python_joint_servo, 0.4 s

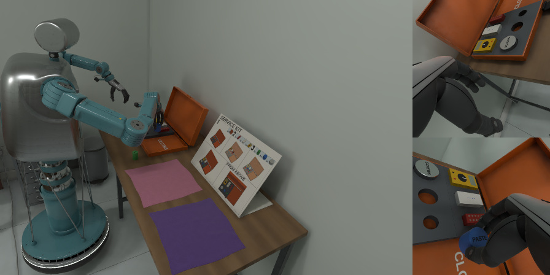R joints 71 34 -65 103 58 -67 17, 534 -77 102, 0 0 -100, 71 70 0, 32, tips 15 23 124, 21 70 125, 4 70 125. L joints 36 88 -36 129 78 -46 8, 417 313 118, 0 0 -100, -82 57 0, 63, tips 15 -8 125, 22 -85 125, 4 -86 125. Torso joints 266. Base. Camera 68 -1273 730, 50 73 -47, 85 -51 12
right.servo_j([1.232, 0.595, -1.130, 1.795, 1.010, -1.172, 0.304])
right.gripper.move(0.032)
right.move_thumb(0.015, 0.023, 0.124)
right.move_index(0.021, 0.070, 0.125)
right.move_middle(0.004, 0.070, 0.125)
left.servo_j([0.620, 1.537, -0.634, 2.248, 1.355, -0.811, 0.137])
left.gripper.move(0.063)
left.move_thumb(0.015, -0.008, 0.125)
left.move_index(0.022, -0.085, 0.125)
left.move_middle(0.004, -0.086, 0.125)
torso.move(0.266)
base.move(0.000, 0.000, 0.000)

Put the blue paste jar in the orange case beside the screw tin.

right.servo_j([1.232, 0.378, -1.191, 1.812, 0.841, -1.269, 0.513])
right.gripper.move(0.017)
right.move_thumb(0.018, 0.054, 0.113)
right.move_index(0.020, 0.048, 0.118)
right.move_middle(0.004, 0.058, 0.121)
left.servo_j([0.619, 1.537, -0.634, 2.248, 1.355, -0.810, 0.137])
left.move_thumb(0.015, -0.007, 0.125)
left.move_index(0.022, -0.086, 0.125)
